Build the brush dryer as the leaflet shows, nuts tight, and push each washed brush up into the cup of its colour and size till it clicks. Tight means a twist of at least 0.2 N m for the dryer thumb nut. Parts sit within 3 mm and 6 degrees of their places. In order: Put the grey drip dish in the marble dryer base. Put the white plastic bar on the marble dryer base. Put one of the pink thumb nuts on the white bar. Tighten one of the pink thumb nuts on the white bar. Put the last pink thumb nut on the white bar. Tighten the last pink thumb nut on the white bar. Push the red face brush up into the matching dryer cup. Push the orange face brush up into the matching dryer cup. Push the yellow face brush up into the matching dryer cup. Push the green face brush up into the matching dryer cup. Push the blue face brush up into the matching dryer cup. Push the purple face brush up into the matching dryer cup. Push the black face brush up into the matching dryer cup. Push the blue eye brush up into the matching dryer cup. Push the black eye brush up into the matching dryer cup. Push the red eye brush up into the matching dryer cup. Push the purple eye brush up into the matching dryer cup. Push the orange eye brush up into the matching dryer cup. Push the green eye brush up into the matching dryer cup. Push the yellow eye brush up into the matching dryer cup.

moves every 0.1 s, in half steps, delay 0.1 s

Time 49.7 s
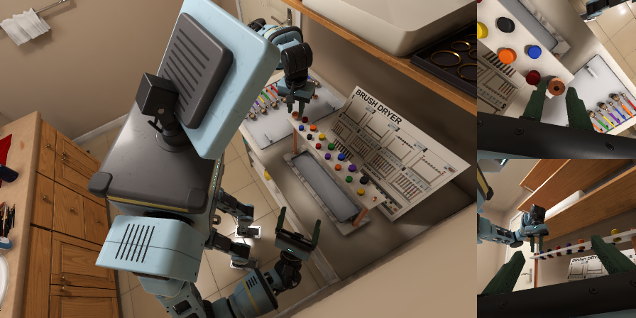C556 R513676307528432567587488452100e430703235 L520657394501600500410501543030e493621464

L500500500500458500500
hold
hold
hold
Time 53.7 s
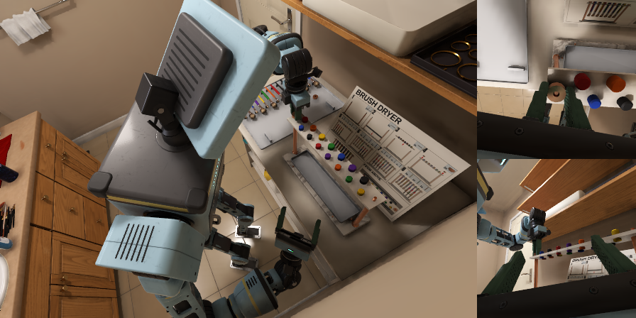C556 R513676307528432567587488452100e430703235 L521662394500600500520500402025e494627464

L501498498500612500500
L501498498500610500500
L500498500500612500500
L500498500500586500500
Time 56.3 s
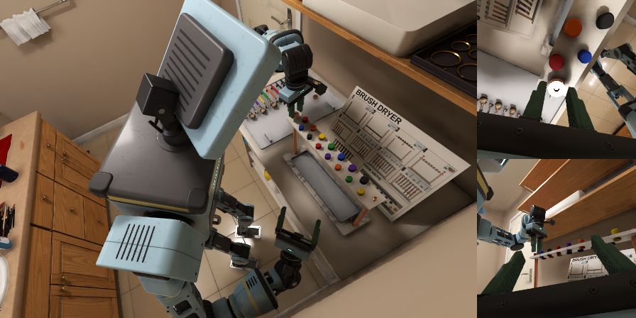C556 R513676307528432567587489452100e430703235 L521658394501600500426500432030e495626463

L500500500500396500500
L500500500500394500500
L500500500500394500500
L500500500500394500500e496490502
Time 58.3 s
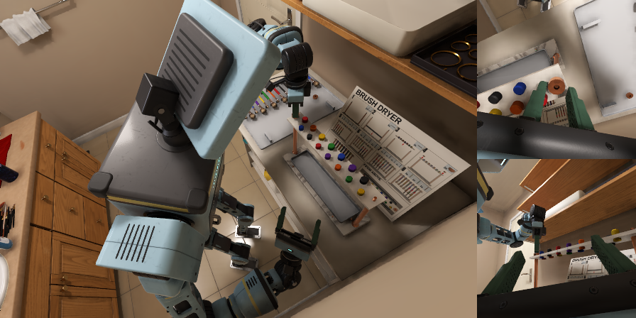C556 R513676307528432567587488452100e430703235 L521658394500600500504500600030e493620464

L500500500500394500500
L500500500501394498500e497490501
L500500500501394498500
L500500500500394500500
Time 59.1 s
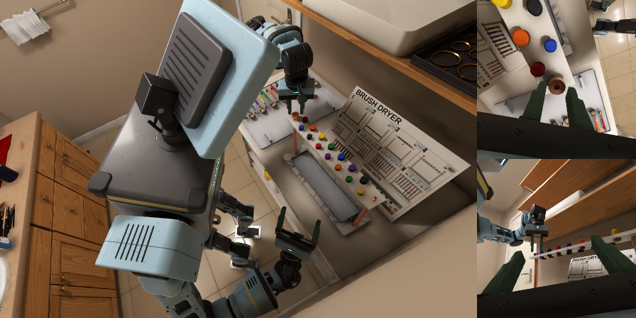C556 R513676307528432567587488452100e430703235 L521657394500600500401500510030e493619464

hold
hold
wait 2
L500502500
hold
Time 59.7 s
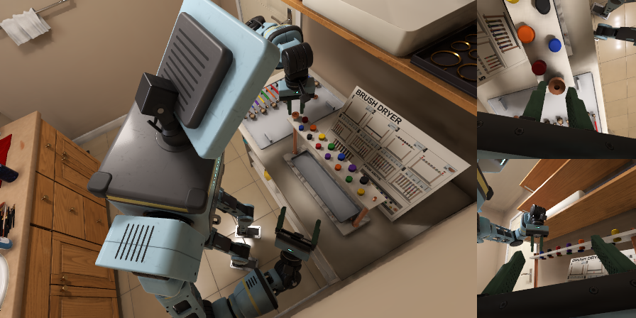C556 R513676307528432567587488452100e430703235 L521658394500600500400500506030e493619464

hold
hold
L500512500500492500500
L500524500500482500500
L500524500500480500500
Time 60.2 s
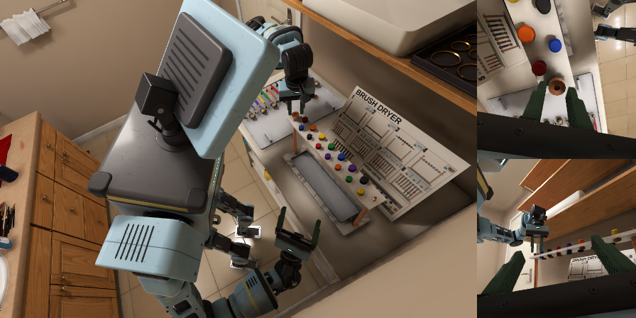C556 R513676307528432567587488452100e430703235 L521659394500600500400500504030e492619464

L500514500498482499500
L500506500500488500500
hold
L500500500500500500500
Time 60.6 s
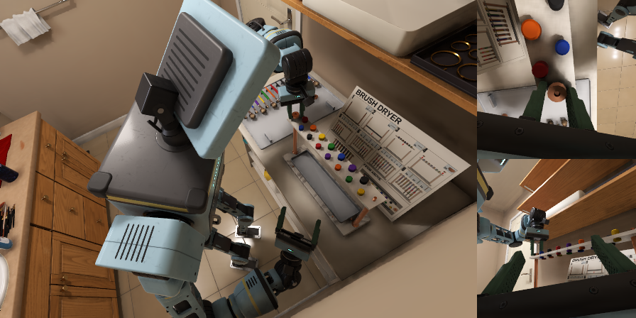C556 R513676307528432567587488452100e430703235 L521662394500600500400500491030e492620464

L500500500500500500470
hold
hold
hold
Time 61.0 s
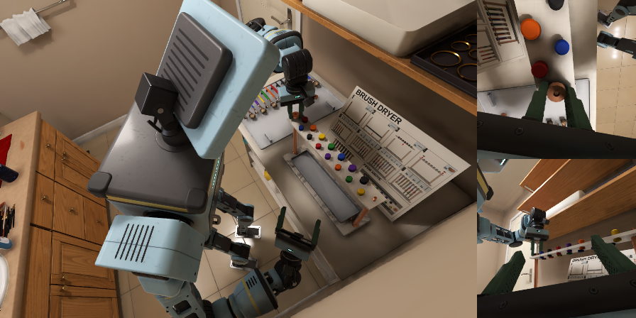C556 R513676307528432567587488452100e430703235 L520662394500600500400500491026e492620464

L500500500500508500500
L500500500500546500500e499498502
L500500500500588500500
L500500500500608500500
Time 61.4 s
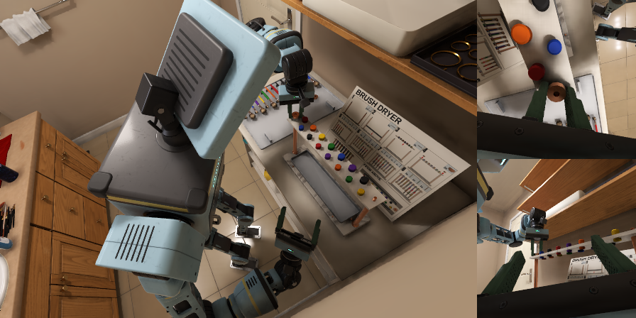C556 R513676307528432567587488452100e430703235 L520662394500600500401500514026e492620464

L500500500500612500500e499500502
L500500500500610500500
L500500500499610502500
L500500500499612502500
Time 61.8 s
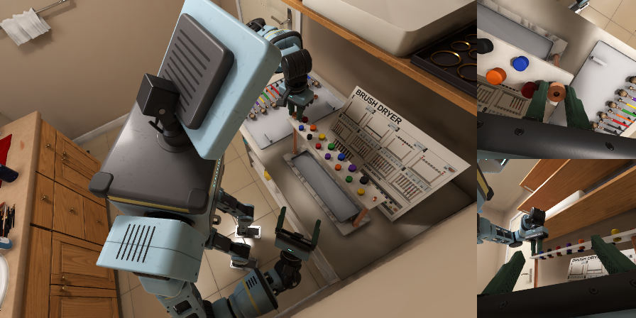C556 R513676307528432567587488452100e430703235 L520662394501600500444500583026e492621464

L500500500500612500500e500502500
L500500500500612500500
L500500500500612500500
L500500500500612500500
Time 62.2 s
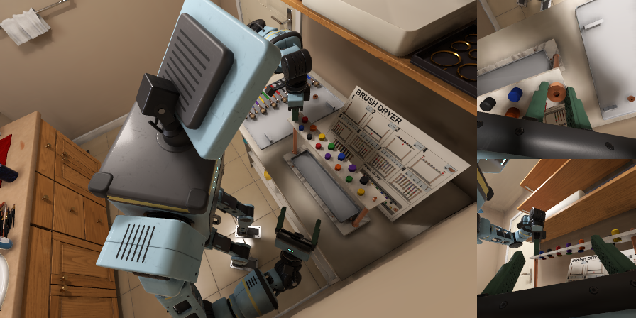C556 R513676307528432567587488452100e430703235 L520662394501600500523500597026e492622464

L501500498500612500500e501500498
L501500498500610500500
L501500498500612500500
L500500500502612501500
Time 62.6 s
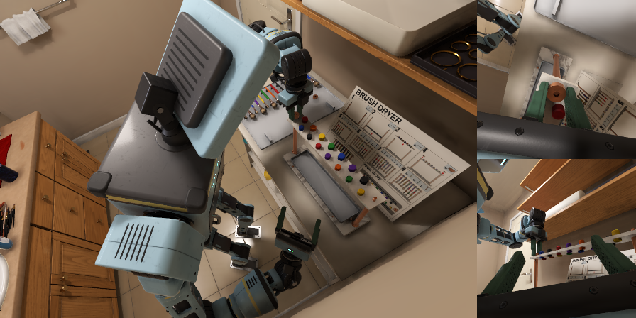C556 R513676307528432567587488452100e430703235 L520662394501600500587499548026e492623464

L500500500500612500500e501502498
L501500498500612500500
L501500498500612500500
L501498498499610502500
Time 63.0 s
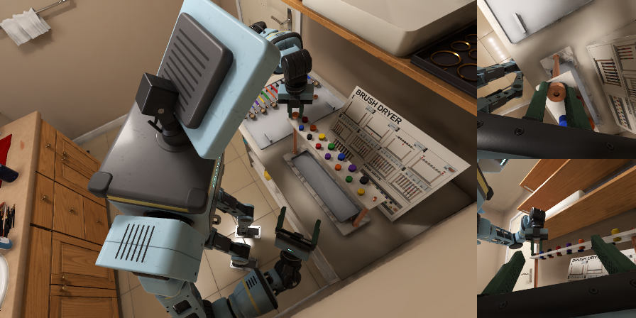C556 R513676307528432567587488452100e430703235 L520662394501600500594499467026e493624464

L500498500500610500500e500502500
L500498500500612500500
L500498500500612500500
L500498500500612500500e501500498
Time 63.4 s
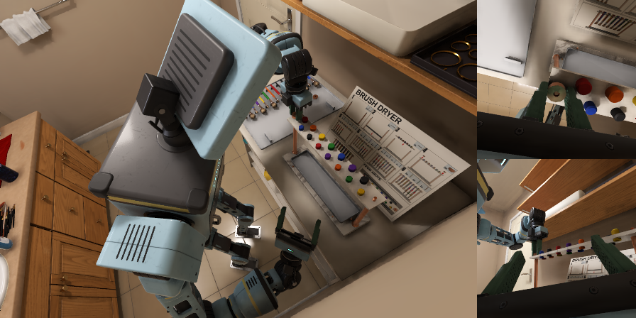C556 R513676307528432567587488452100e430703235 L520662394501600500540500408026e493625464

L501498498500612500500
L500498500500610500500
L500498500500612500500e501502498
L500498500500612500500
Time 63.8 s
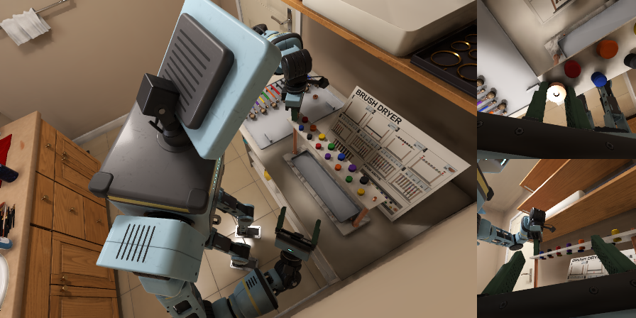C556 R513676307528432567587488452100e430703234 L520662394501600500459500409026e493626464

L500498500500604500500
L500498500500564500500
L500498500500522500500
hold
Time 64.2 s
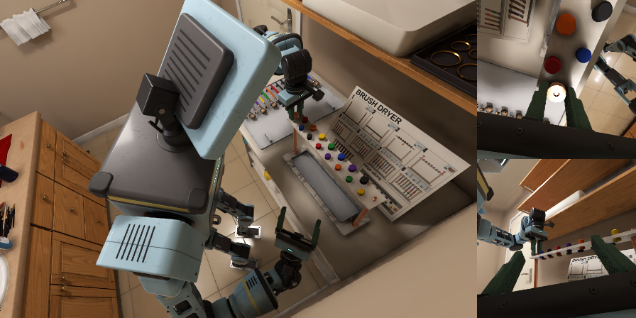C556 R513676307528432567587488452100e430703235 L520662394501600500415500448026e493627464

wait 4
L500496500
hold
hold
L500496500500500500514
L500496500500500500504
hold
hold
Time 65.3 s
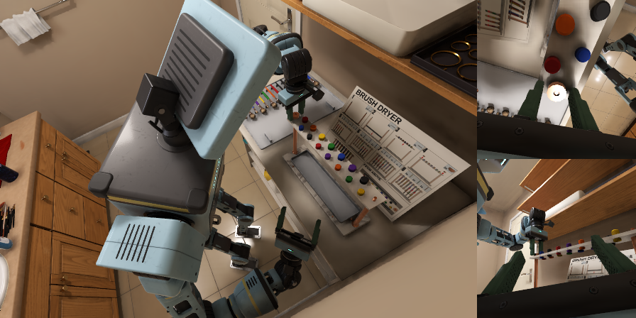C556 R513676307528432567587488452100e430703235 L521662394501600500415501448036e494626464

hold
hold
L500492500502492501500
L500476500500476500500
L501474498500450500500e501480498
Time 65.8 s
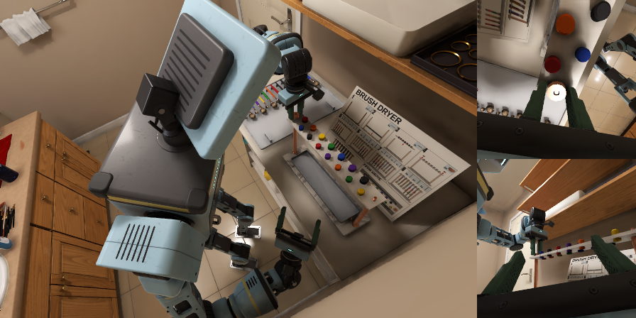C556 R513676307528432567587488452100e430703235 L520661394500600500416500446030e494626464

L500486500500420500500
L500496500500402500500
L500500500500396500500
L500500500500394500500
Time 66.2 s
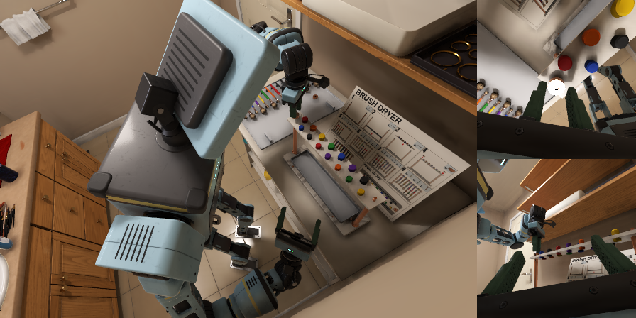C556 R513676307528432567587488452100e430703235 L521658394500600500455500411030e494624463

L500500500500394500500
L500500500500394500500e496490502
L500500500500394500500
L500500500501396498500
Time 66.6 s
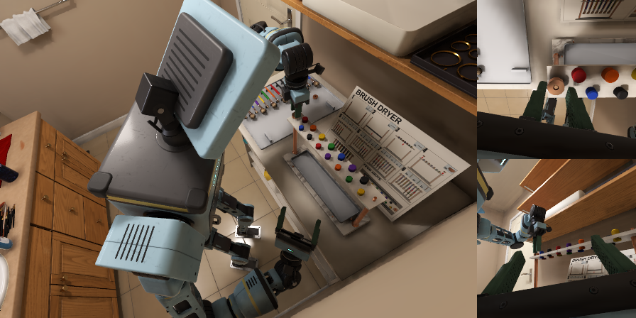C556 R513676307528432567587488452100e430703235 L521658394500600500532500405030e494623463

L500500500501396498500
L500500500500394500500
L500500500500394500500e496490502
L500500500500394500500
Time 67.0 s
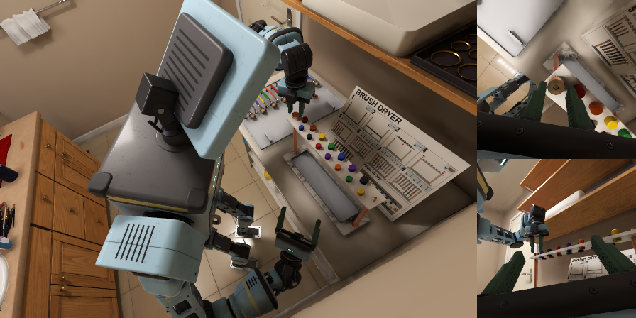C556 R513676307528432567587488452100e430703235 L521658394501600500590499456030e494622463

L500498500500396500500
L500500500500394500500
L500500500500394500500
L500500500500396500500e496490502
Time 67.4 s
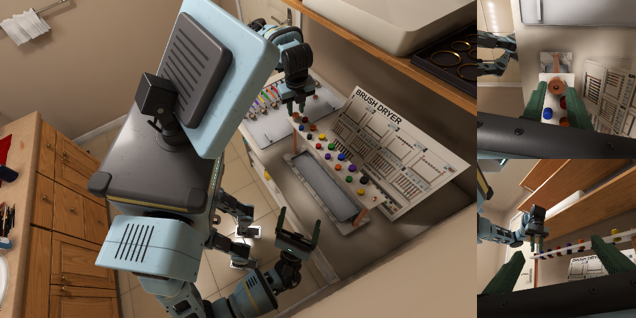C556 R513676307528432567587488452100e430703235 L521658394500600500594500533030e493621464

L500500500500394500500
L500500500501394498500
L500500500501396498500
L500500500498396499500
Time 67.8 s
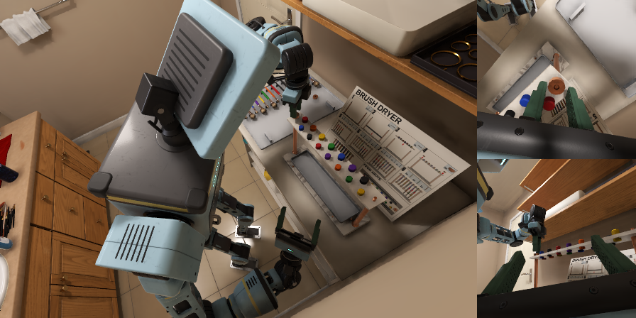C556 R513676307528432567587488452100e430703235 L521658394500600500542500591030e493619464

L500500500498394499500
L500500500500394500500e497490501
L500500500500394500500
L500498500500394500500
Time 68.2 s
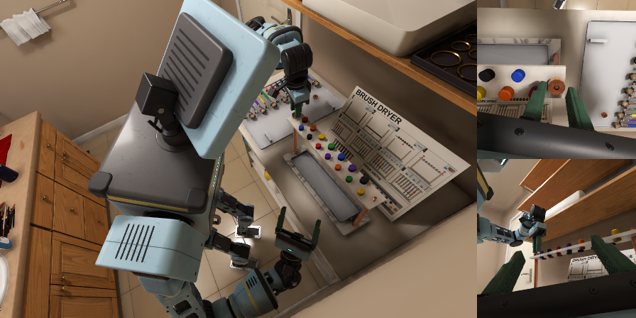C556 R513676307528432567587488452100e430703235 L521658394501600500466500594030e492618464

L500500500500394500500
L500500500500394500500
L500500500500394500500e498492499
L500500500500418500500
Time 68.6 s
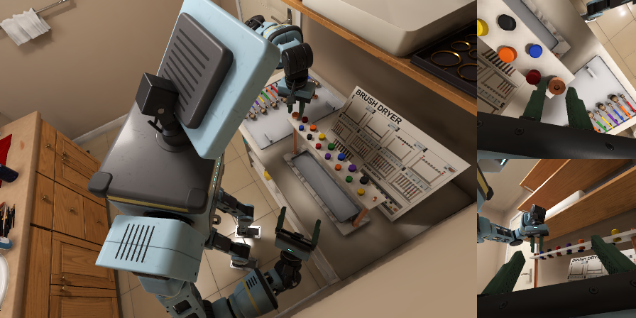C556 R513676307528432567587488452100e430703235 L521658394500600500409500542030e492618464

L500500500501460498500
hold
L500500500500500500500
hold
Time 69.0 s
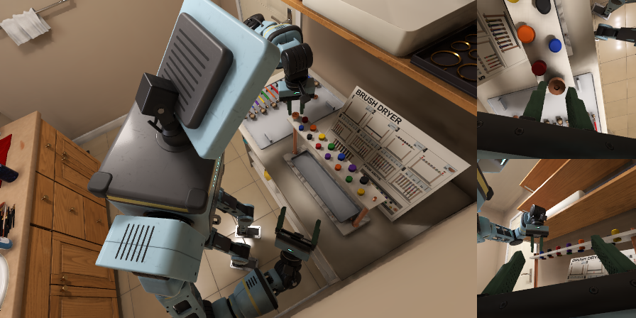C556 R513676307528432567587488452100e430703235 L521658394501600500400501505030e492617464

L500506500500496500500
L500518500500488500500
L500524500500482500500
L500520500500480500500
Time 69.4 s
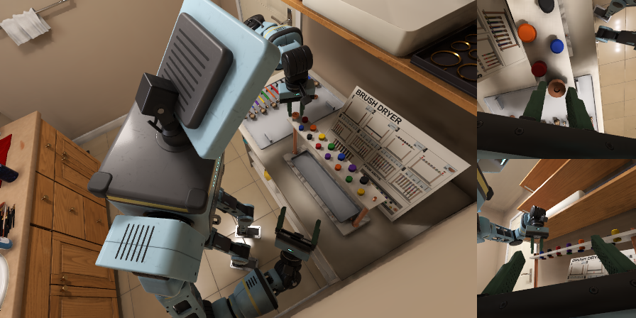C556 R513676307528432567587488452100e430703235 L521660394500600500400500500030e492617464

L500510500500486500500
hold
L500500500500498500500
L500500500500498500470
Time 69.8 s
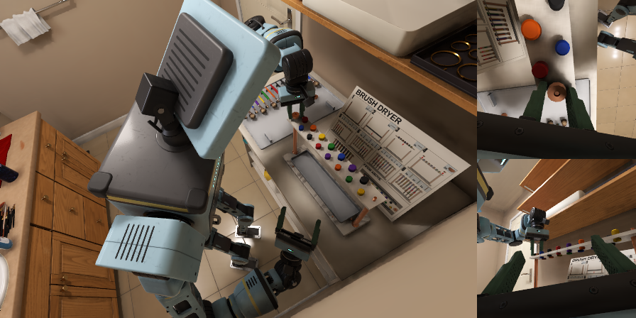C556 R513676307528432567587488452100e430703235 L521662394500600500400500491030e492618464

hold
hold
hold
L502500501498508499500
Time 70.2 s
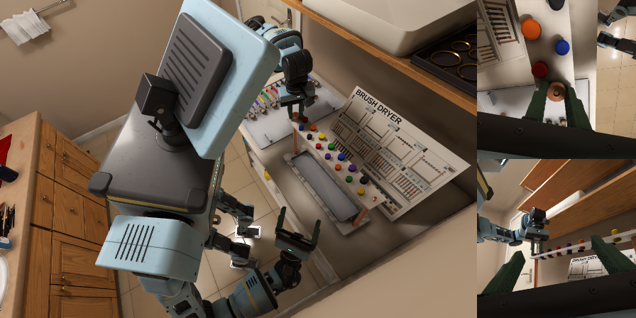C556 R513676307528432567587488452100e430703235 L520662394500600500400500490026e492618464

L502500501498546499500
L502500501500588500500e500500500
L502500501500608500500
L502500501500612500500
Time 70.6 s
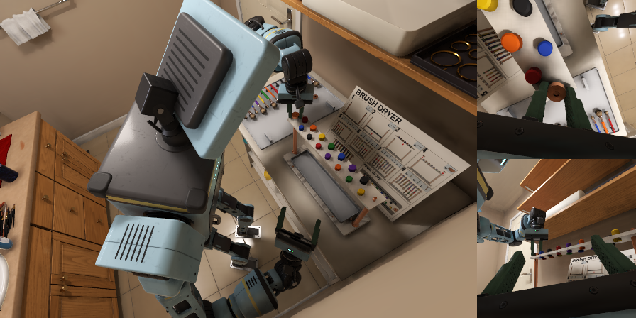C556 R513676307528432567587488452100e430703235 L520662394500600500406500533026e492619464

L502500501500612500500
L502500501500612500500e500500500
L502500501500612500500
L503500499500612500500
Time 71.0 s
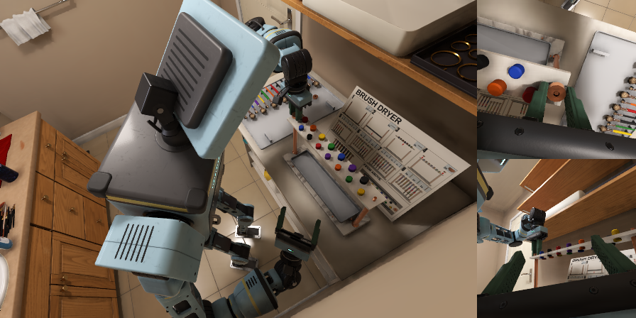C556 R513676307528432567587488452100e430703235 L520662394500600500462500592026e492620464

L503500499500612500500
L503500499500612500500e501498498
L503500499500612500500
L503500499500610500500
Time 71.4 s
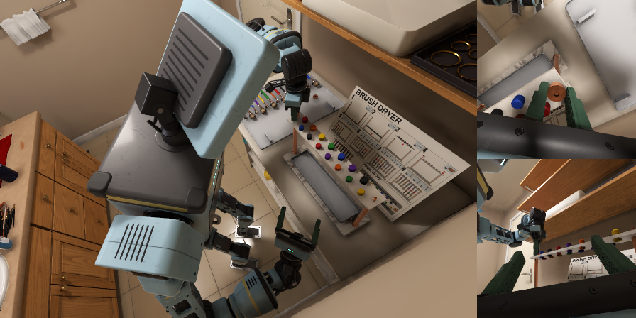C556 R513676307528432567587488452100e430703235 L520662394501600500543500590026e492620464

L503500499500612500500
L501500498500612500500
L501500498500612500500
L501500498500612500500e501498498
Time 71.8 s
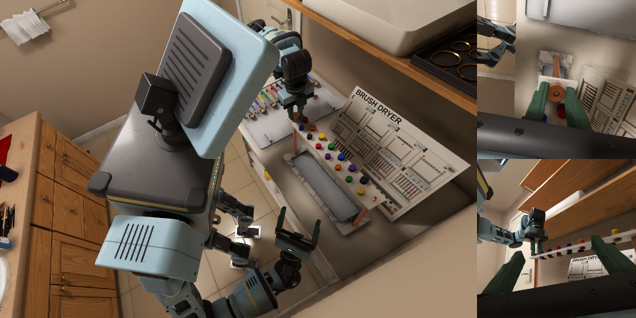C556 R513676307528432567587488452100e430703235 L520662394501600500595499530026e492622464

L501500498500612500500
L501500498502612501500
L501500498502612501500
L501500498499612502500
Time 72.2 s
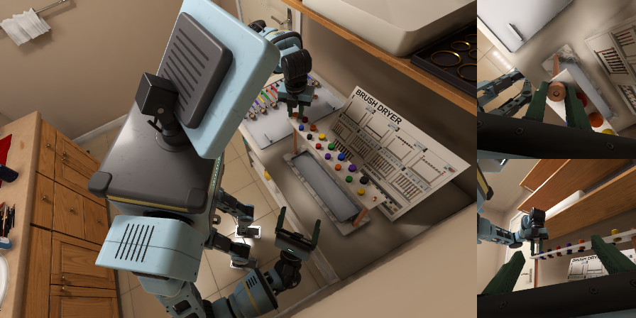C556 R513676307528432567587488452100e430703235 L521662394501600500586499449026e492622464

L501500498499612502500e500500500
L501498498500612500500
L501498498500612500500
L501498498500612500500
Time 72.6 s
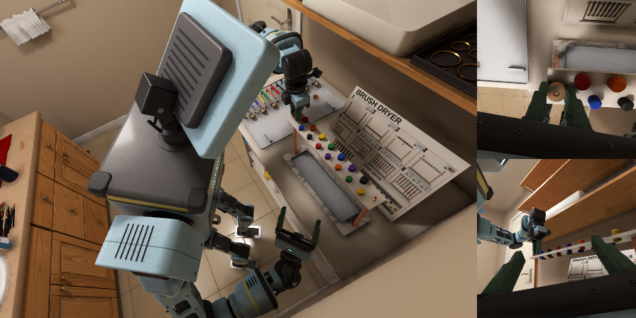C556 R513676307528432567587488452100e430703235 L521662394501600500520500402026e493623464

L500498500500612500500e501500498
L500498500500610500500
L500498500500610500500
L500498500500604500500
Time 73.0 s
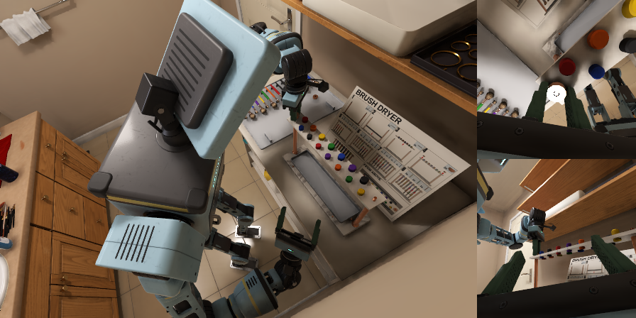C556 R513676307528432567587488452100e430703235 L521662394501600500441500419026e493624464

L500498500500566500500
L500498500500524500500
hold
hold
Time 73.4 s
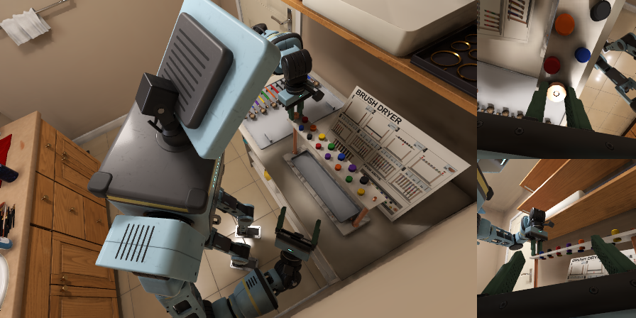C556 R513676307528432567587488452100e430703235 L521663394501600500414500448026e493625464

L500498500500500500515
L500498500500500500504
hold
hold
L500498500500496500500
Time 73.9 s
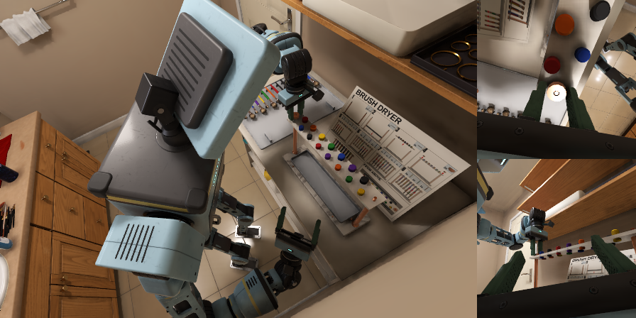C556 R513676307528432567587488452100e430703235 L521662394501600500414501449030e493625464

L500484500500482500500
L500472500500464500500e502480497
L500478500500434500500
L500492500500408500500
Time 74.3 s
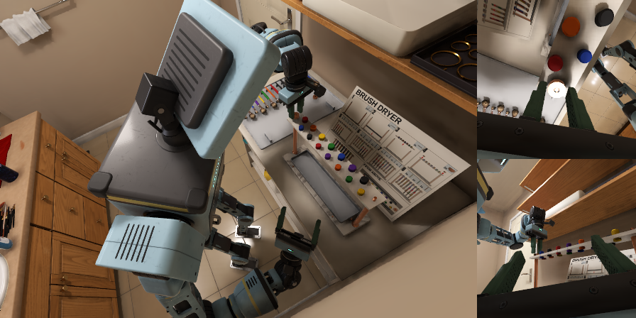C556 R513676307528432567587488452100e430703235 L521659394501600500422500437030e493623464

L500500500500396500500
L500500500500392500500
L500500500500392500500e496490502
L500500500500392500500
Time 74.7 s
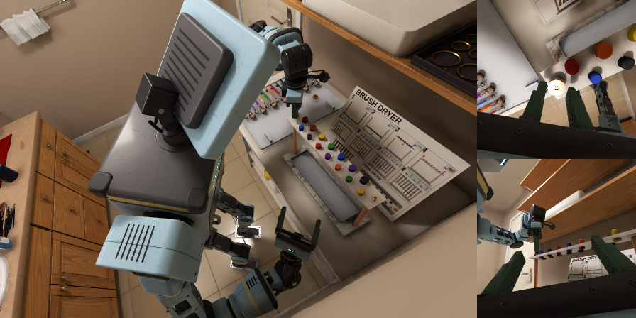C556 R513676307528432567587488452100e430703235 L521658394501600500485500401030e493622464

L500500500500392500500
L500500500500392500500
L500500500500394500500
L500500500500392500500e497490501
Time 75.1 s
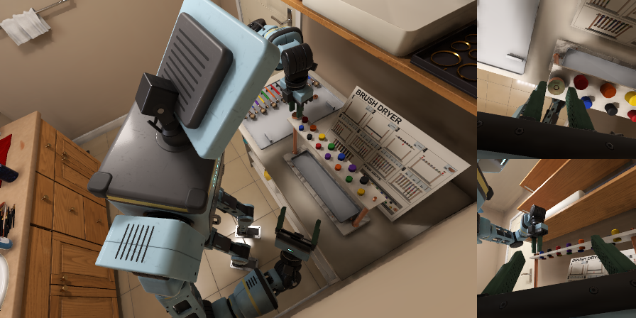C556 R513676307528432567587488452100e430703235 L521658394500600500560500420030e493621464

L500500500500392500500
L500500500501392498500
L500500500500392500500
L500500500500392500500
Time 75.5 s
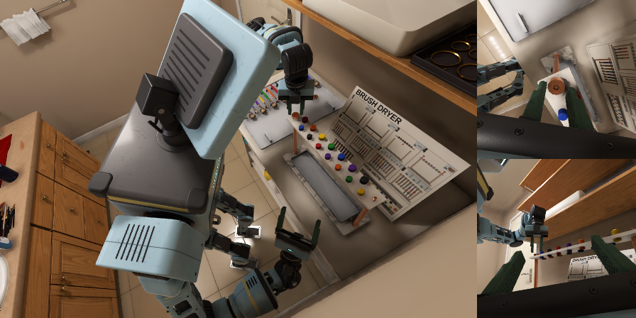C556 R513676307528432567587488452100e430703235 L521658394501600500599499489030e493620464

L500500500500392500500e497490501
L500500500500394500500
L500500500500394500500
L500500500500392500500
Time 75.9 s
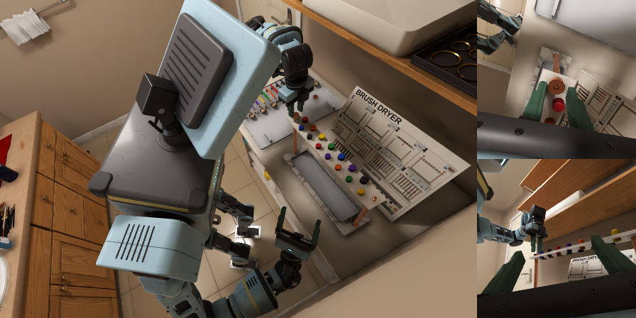C556 R513676307528432567587488452100e430703235 L521658394501600500577500563030e492618464

L500500500500392500500
L500500500500394500500e497492501
L500500500500394500500
L500500500501392498500
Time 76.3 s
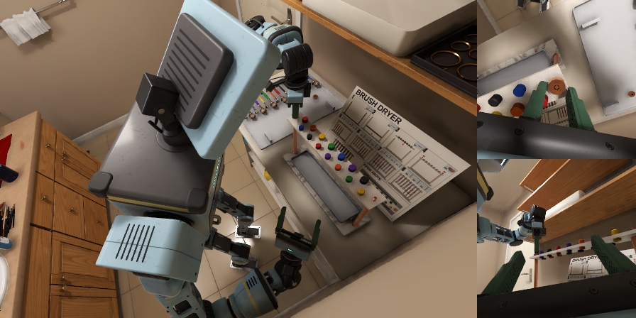C556 R513676307528432567587488452100e430703235 L521658394500600500508500600030e492618464

L500500500500392500500
L500500500500392500500e497490501
L500500500500392500500
L500500500501400498500
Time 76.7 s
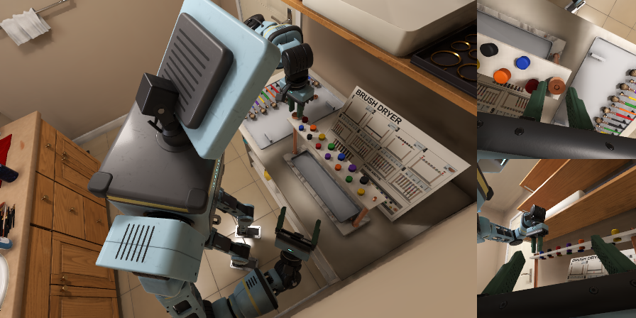C556 R513676307528432567587488452100e430703235 L521658394500600500434500575030e492617464

L500498500501438498500
L500500500500476500500
hold
hold
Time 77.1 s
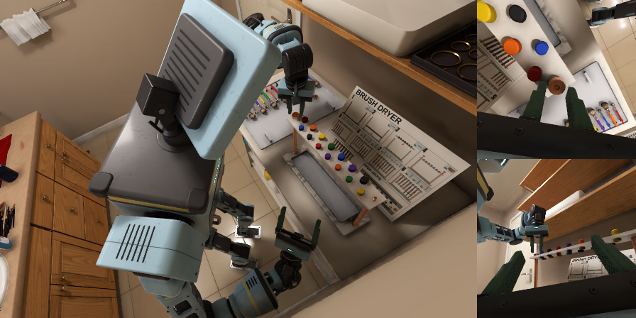C556 R513676307528432567587488452100e430703235 L521658394500600500406500535030e492616464

hold
hold
hold
L500502500
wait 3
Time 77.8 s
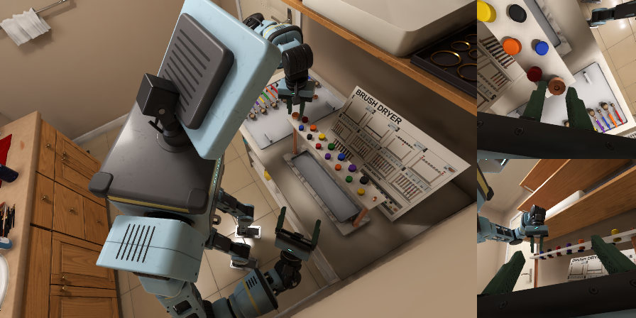C556 R513676307528432567587488452100e430703235 L521658394500600500406500535030e492616464

L500512500500492500500
L500524500500484500500
L500524500500480500500
L500514500498482499500
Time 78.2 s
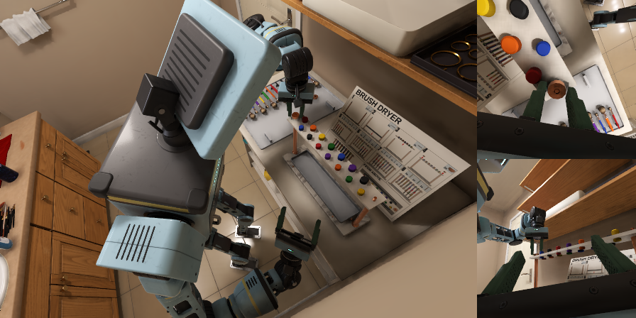C556 R513676307528432567587488452100e430703235 L521662394500600500404500528030e492617464

L500506500498488499500
L500502500500496500500
L500500500
L500500500500500500470
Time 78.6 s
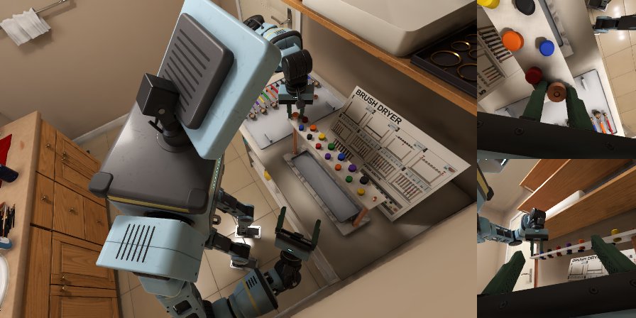C556 R513676307528432567587488452100e430703235 L521663394500600500402500521030e491618465

hold
hold
hold
L500500500501508498500
